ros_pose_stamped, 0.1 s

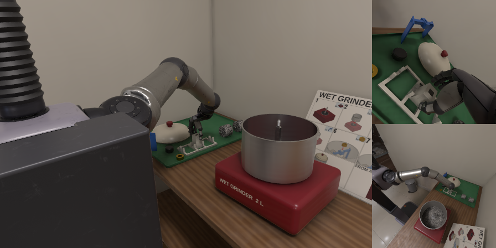R 441 -594 62, 0 1 -100, 100 -1 0, 50, tips 12 8 104, 18 71 106, 4 71 106, -11 71 102. Base. Camera -396 -7 532, 78 -50 -38, -56 -83 -6
pose: {position: {x: 0.4408, y: -0.5942, z: 0.0615}, orientation: {x: -0.710, y: -0.704, z: -0.003, w: 0.002}}
gripper: {position: 0.0502}
thumb: {thumb_x: 0.0122, thumb_y: 0.0082, thumb_z: 0.1044}
index: {index_x: 0.0179, index_y: 0.0710, index_z: 0.1057}
middle: {middle_x: 0.0038, middle_y: 0.0710, middle_z: 0.1058}
ring: {ring_x: -0.0107, ring_y: 0.0715, ring_z: 0.1018}
base: {forward: 0.0000, left: 0.0000, turn_left: 0.000}

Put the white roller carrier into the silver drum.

pose: {position: {x: 0.4406, y: -0.5942, z: 0.0572}, orientation: {x: -0.710, y: -0.704, z: -0.002, w: 0.001}}
gripper: {position: 0.0503}
thumb: {thumb_x: 0.0122, thumb_y: 0.0075, thumb_z: 0.1043}
index: {index_x: 0.0180, index_y: 0.0714, index_z: 0.1054}
middle: {middle_x: 0.0041, middle_y: 0.0718, middle_z: 0.1056}
ring: {ring_x: -0.0104, ring_y: 0.0718, ring_z: 0.1020}
base: {forward: -0.0001, left: 0.0000, turn_left: 0.000}
